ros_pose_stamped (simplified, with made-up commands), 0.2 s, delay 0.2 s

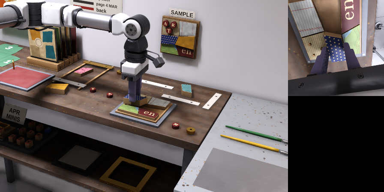R 674 -277 50, 0 -2 -100, -98 -21 1, 33. Camera -239 -882 592, 76 48 -44, 55 -83 5
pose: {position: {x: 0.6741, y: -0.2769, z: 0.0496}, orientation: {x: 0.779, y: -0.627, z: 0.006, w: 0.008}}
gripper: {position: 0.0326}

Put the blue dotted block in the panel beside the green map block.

pose: {position: {x: 0.6737, y: -0.2759, z: 0.0371}, orientation: {x: 0.779, y: -0.627, z: 0.006, w: 0.008}}
gripper: {position: 0.0226}
